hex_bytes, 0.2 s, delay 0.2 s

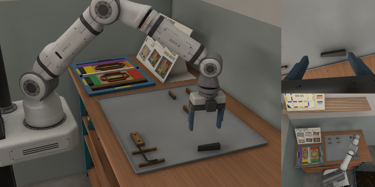R 217 600 995, -1 100 1, 99 1 16, 88. Base. Camera 692, 0 43 90, 100 1 0

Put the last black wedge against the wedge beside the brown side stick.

7E0809833806807817326800800800
